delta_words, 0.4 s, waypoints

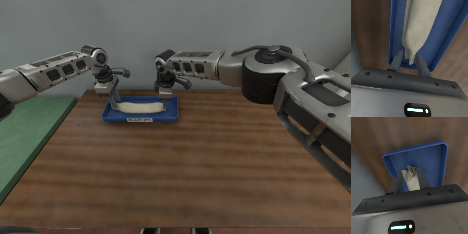R -45 402 443, -8 98 16, 0 16 -99, 36. L -274 401 446, 1 100 0, 0 0 -100, 36. Base. Head 3 49. Camera 1308, 0 75 66, 100 0 0

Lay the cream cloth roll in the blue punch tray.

R right 16 up 68 near 50 tipaway 0 open 24 L left 13 up 68 near 45 tipaway 0 open 24 B500500500
